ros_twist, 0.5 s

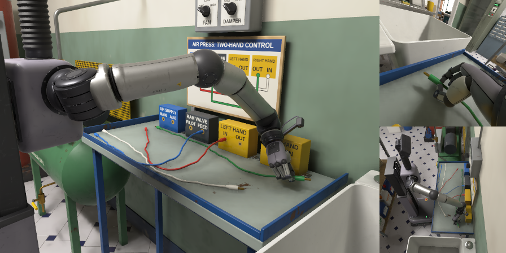R 469 -502 24, 15 -49 -86, -96 -29 0, 0, tips 15 29 90, 16 46 92, 6 37 53, -8 35 48. Base. Camera -270 -772 386, 73 63 -27, 66 -75 1

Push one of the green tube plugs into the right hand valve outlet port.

twist: {linear: {x: 0.000, y: 0.080, z: 0.031}, angular: {x: 0.04, y: 0.01, z: 0.64}}
gripper: {position: 0.000}
thumb: {thumb_x: 0.001, thumb_y: 0.013, thumb_z: -0.005}
index: {index_x: 0.003, index_y: -0.011, index_z: -0.006}
middle: {middle_x: 0.000, middle_y: 0.000, middle_z: 0.000}
ring: {ring_x: 0.000, ring_y: 0.002, ring_z: -0.002}
cmd_vel: {linear: {x: 0.000, y: 0.000}, angular: {z: 0.000}}
